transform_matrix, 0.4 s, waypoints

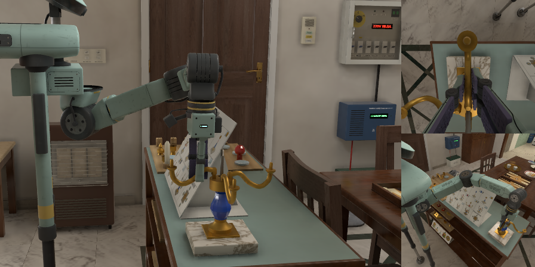R 459 -532 178, -2 0 -100, 12 99 -1, 11. Base. Camera 139 -1622 515, 28 94 -21, 96 -28 2
matrix: -0.992 0.122 -0.019 0.459 0.122 0.993 -0.003 -0.532 0.018 -0.006 -1.000 0.178; gripper: 0.011
base: 0.000 0.000 0.000

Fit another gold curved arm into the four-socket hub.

matrix: -0.991 0.131 -0.019 0.460 0.131 0.991 -0.003 -0.531 0.018 -0.006 -1.000 0.170; gripper: 0.000
